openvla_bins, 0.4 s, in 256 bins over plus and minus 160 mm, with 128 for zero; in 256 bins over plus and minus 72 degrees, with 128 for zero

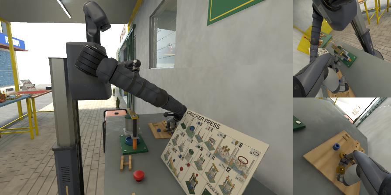R 175 257 1096, -1 99 17, -33 -16 93, 24, tips 15 26 124, 24 66 125, 6 66 125, -10 40 63, -21 39 57. L -113 -79 1211, -1 98 17, 10 -17 98, 20, tips 16 -22 107, 17 -72 108, 6 -43 74, -10 -40 66, -21 -39 60. Base. Camera 466, 1 -98 -17

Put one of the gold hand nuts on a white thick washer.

128 115 125 128 128 128 25 128 128 128 128 126 128 128 126 127 128 128 125 128 128 126 128 128 128 128 128 128 53 128 128 128 128 128 128 128 128 128 128 128 128 128 128 128 128 128 128
